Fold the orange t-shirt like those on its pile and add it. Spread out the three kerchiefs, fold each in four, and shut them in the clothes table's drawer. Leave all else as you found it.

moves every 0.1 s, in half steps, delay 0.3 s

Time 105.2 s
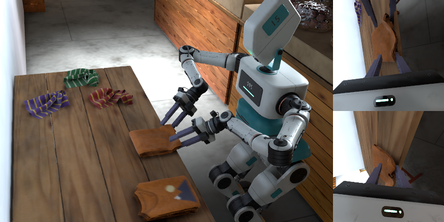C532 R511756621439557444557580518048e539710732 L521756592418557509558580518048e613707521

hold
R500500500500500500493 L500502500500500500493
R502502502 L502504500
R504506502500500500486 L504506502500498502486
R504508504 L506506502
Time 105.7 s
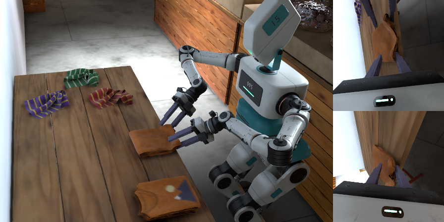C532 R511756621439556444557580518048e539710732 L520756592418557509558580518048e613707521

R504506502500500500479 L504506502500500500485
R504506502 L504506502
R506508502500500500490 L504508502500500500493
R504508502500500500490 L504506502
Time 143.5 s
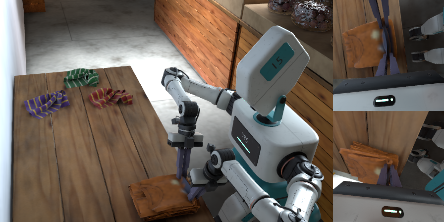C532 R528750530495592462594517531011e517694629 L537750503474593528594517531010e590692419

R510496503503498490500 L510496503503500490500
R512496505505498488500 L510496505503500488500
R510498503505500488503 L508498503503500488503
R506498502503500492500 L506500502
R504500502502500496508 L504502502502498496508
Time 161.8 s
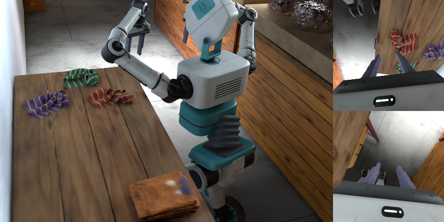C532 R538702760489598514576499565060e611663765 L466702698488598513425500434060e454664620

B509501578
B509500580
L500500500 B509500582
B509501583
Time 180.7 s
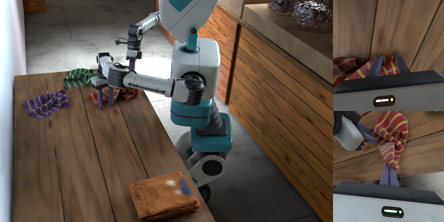C532 R466740701495597475511525596002e507675783 L436763674500600500424500435046e460682604

L500504500
L500506500
L500506500
L500508500
hold
L500506500498502500495
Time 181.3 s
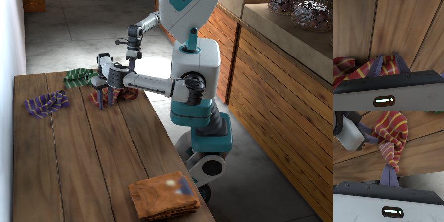C532 R466740701495597475511525596002e507675783 L436764674500600500424500435046e460683604

hold
L500506500500500500500
hold
L500506498500500500495
hold
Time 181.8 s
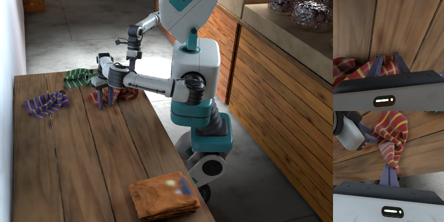C532 R466740701495597475511525596002e507675783 L436764674500600500423500436041e460683605

L500506500498500500495
hold
L500506498500500500495
hold
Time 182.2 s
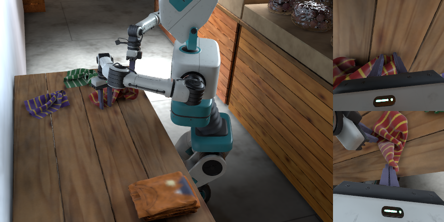C532 R466740701495597475511525596002e507675783 L436764674500600501423500436031e460683604

L500506498498500500495
hold
L500506498500500498495
hold
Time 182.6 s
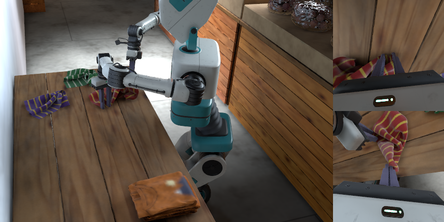C532 R466740701495597475511525596002e507675783 L436764674500600500423500436022e460683604

L500506498498500500495
hold
L502508500500500500496
L502508500500500500500
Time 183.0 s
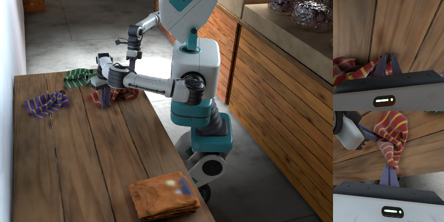C532 R466740701495597475511525596002e507675783 L436764674500600500424500436013e460683604

L500508498500500500495
hold
L502506498
hold
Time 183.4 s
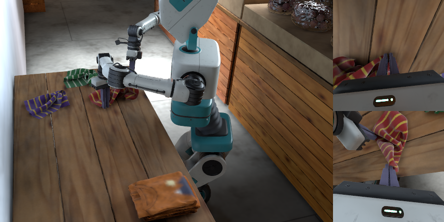C532 R466740701495597475511525596002e507675783 L436764674500600500424500435002e460683604

L502508500
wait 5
R494494498502496502500 L503480490498494498500
R490486499504492506500e493482489 L506454479498490498500
R490482497506490506500 L504442474500488500500
R490482495506490506500 L506444473500486498500
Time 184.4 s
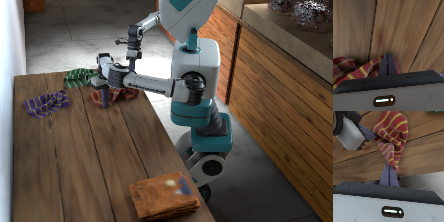C532 R466740701495597475510525596002e507675782 L436764674500600500424500435002e460682604

R488480495509488507500 L506448473498484500500
R488476495509484507500 L508448473500484502500
R487474493509482507500 L508450469500484502500
R485472491509482507500 L507452467500484502500
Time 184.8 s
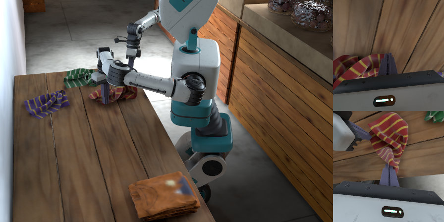C532 R463737700492597479502521598002e504670779 L437751668500600500431500428002e461675597

R483470491509482507500 L509452465500484504500
R483466491509482507500 L509452465500484504500
R483466489509482507500 L509452465500482502500
R483464489509482509500 L507452467500482502500e518468469
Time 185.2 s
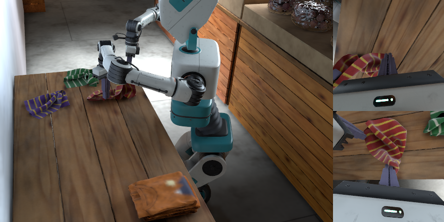C532 R460731698489598484488514598002e501667775 L439741662497600500440499420002e464668589

R483462491511482509500 L507452467500484504500e520466470
R485462491511482507500 L508450469500484504500
R485462491509482507500 L508450471500484502500
R485460491509482507500e496474480 L506450475500484502500
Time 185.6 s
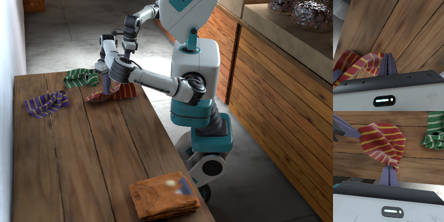C532 R457723696485598489474507596002e498662771 L441730654494600500451498413002e468662581

R487460491508484505500 L506448477500484504500
R487458491506486504500 L506446479502486506500
R487456491506488504500 L505446482503486508500
R489454491506488504500 L503446482503486508500
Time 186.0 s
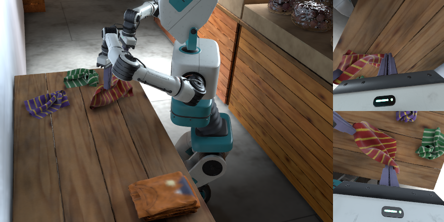C532 R453714694481598494461498592002e496657766 L442719648492600500463497407002e472656576

R491454491506488504500 L503446482503486508500
R491454491506488504500 L503444484503486508500e523472488
R489452491508488503500 L503444486502486506500e523470492
R491450491506488504500 L503442486502486506500
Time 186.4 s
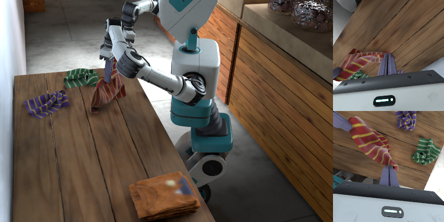C532 R451704692479598496452493588002e495653761 L443707644486599501473497404002e476651572

R491448491506488504500 L501442486503486508500
R491446493506488504500e504474472 L501440488503486508500
R491446491506488504500e506472469 L501440490503488508500
R493448491506488504500 L501444492503488508500
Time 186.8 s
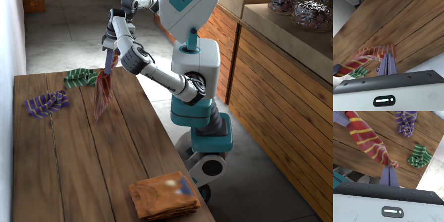C532 R449693690477597499445488582002e494648756 L444694641480598502483498401002e481646571

R496468494 L500466496500492504500
R498490500502498502500 L500490498
hold
hold
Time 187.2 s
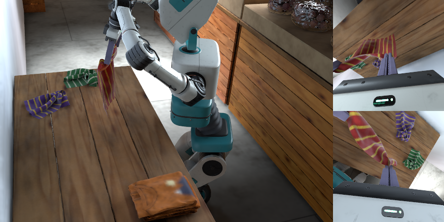C532 R448683688475597501438483577002e495644751 L444683639475597502492500400002e484642571

L500500500
hold
hold
hold
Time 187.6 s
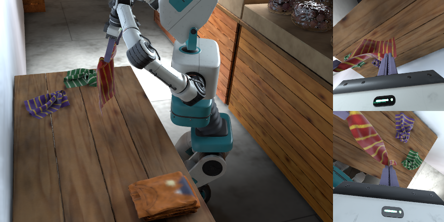C532 R447682688474597502438482576002e495643750 L444681639475597501493499400002e485641571

hold
hold
hold
hold
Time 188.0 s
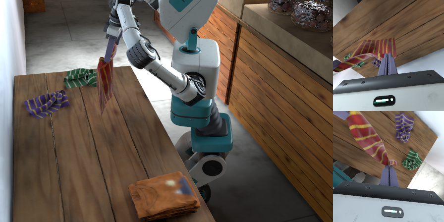C532 R447682688474597502438482576002e495643750 L444681639475597501493499400002e485641571

hold
hold
hold
hold
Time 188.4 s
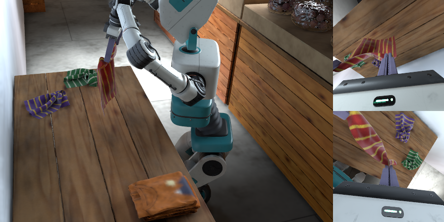C532 R447682688474597502438482576002e495643750 L444681639475597501493499400002e484641571

hold
hold
hold
hold
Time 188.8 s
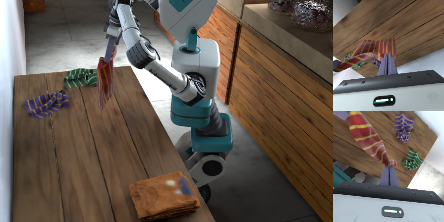C532 R447682688474597502438482576002e495643750 L444681639475597501493499400002e484641571

hold
hold
hold
hold
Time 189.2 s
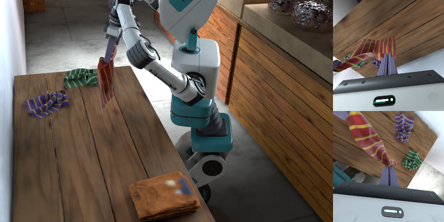C532 R447682688474597502438482576002e495643750 L444681639475597501493499400002e484641571

hold
hold
hold
hold
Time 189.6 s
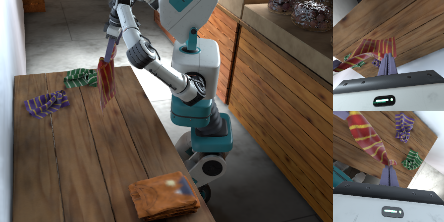C532 R447682688474597502438482576002e495643750 L444681639475597501493499400002e484641571

hold
hold
hold
hold
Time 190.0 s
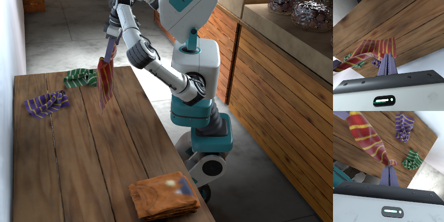C532 R447682688474597502438482576002e495643750 L444681639475597501493499400002e484641571

hold
hold
hold
hold
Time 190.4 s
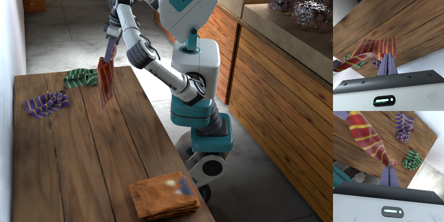C532 R447682688474597502438482576002e495643750 L444681639475597501493499400002e484641571

hold
hold
hold
B500500502
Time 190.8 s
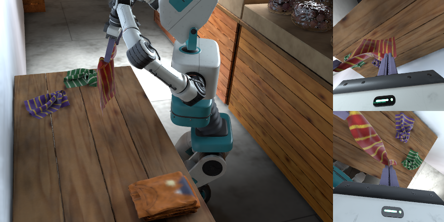C532 R447682688474597502438482576002e495643750 L444681639475597501493499400002e484641571

B500500508
B500500519
R500500498 L500500498 B500500532
R500500496 B500500544
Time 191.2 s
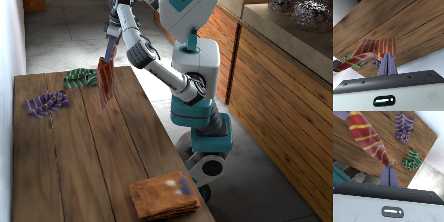C532 R447682688474597502438482576002e494643750 L444681638475597501493499400002e485641571

B500500553
L500500498 B500500561
B500500568
L502500498500498500500 B500500573
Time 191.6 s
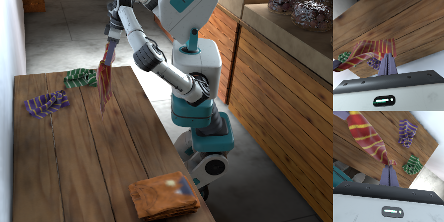C532 R444682676474597499430482569002e483643741 L447681626475597498504499400002e497642563

R500500498 B500500575
B500500576
B500500575
B500500571
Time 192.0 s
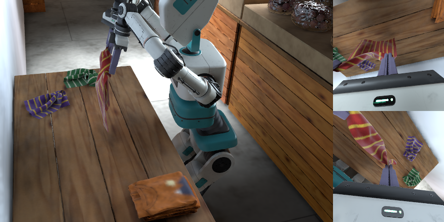C532 R443682652475597494417482553001e466643724 L456681604476597493526499403002e518642552

B500500566
B500500559
B500500550
R500500502 B500500539
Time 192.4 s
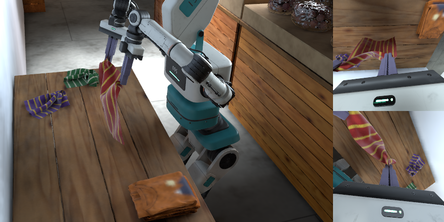C532 R446682630477597489408482535001e456643708 L468681586478597488544499410002e537642548

L498500502 B500500528
B500500516
R498500502 L498500502
hold
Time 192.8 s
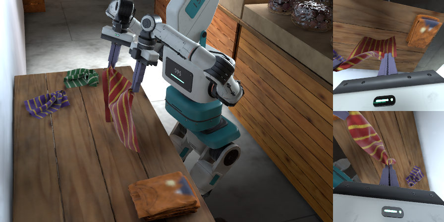C532 R452682613479597485404482519001e449643690 L481681572480597485559499419002e556642547

hold
hold
hold
hold
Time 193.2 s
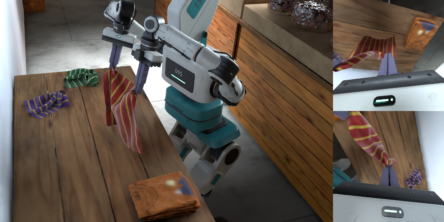C532 R452682611479597485403482518001e448643690 L482681572481597484560499420002e556641547

R483500489498502502500 L478500482498500502500
R468502476494504504500 L457502463494502506500
R462504471492504507500 L446504454494502506500
R462502471492502507500 L446502454495502508500
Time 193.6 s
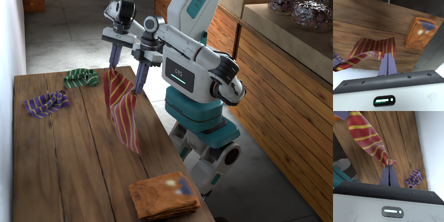C532 R452682611479597485403482518001e448643689 L482681571480597484560499420002e556642547

R462500473492504507500 L448502456493502509500
R462500473494504506500 L448502456493502509500
R462500473494504506500 L449502458495502508500
R462502473492504507500 L450500456495502508500e484504505
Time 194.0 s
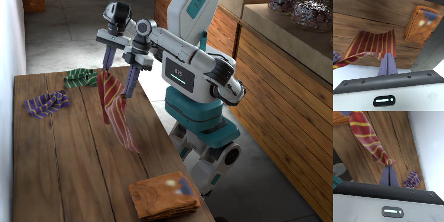C532 R444682605475595480405479521001e447645687 L470682561475595481559499419002e551644547

R464502473493504509500 L448500456493502509500
R464500473492504507500 L448500456493502509500
R462500473492504507500 L448502456495502508500
R460502471492504507500e503500490 L448502456495502508500
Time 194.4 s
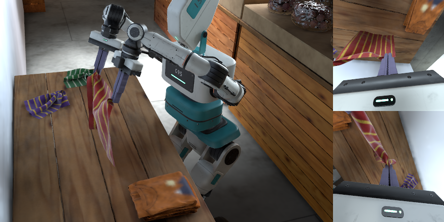C532 R435682599470593477406476526001e447646684 L459682551470593477558499418002e546646548

R462502473494504506500 L448500456493502509500
R464498473492504507500 L449500458493502509500
R464500473492504507500 L448502456493502509500
R464502475494502506500 L453502460494502506500
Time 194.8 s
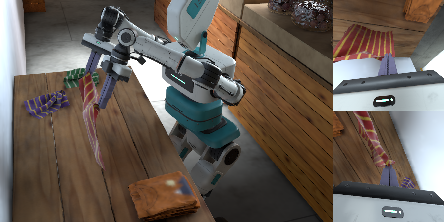C532 R427683593465590474408473530001e447647681 L448683542465590474557498418002e540649550

R479502484496502504500 L472500474496500504500
R492500497 L491500489
R500498502498500502500
R500498502 L502500498
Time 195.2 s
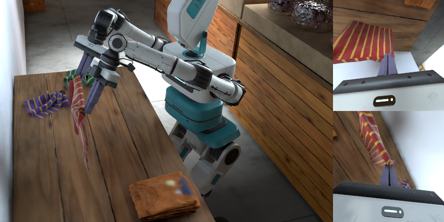C532 R420683587461587471410471533001e447648678 L438683533460587472555498417002e534652553

hold
hold
hold
hold
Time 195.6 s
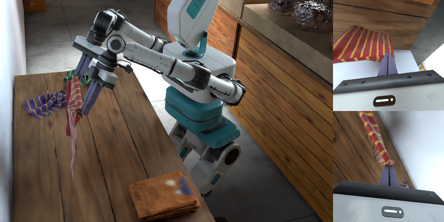C532 R419683587460586470411470533001e447648678 L437683533459587471555498417002e534652552

hold
hold
hold
hold
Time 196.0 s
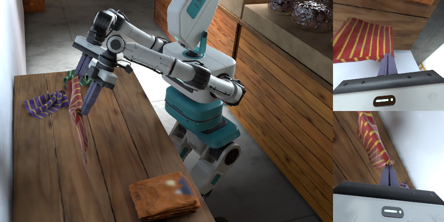C532 R419683587460587470411470533001e447648678 L437683533459587471555498417002e534652552

hold
hold
hold
hold
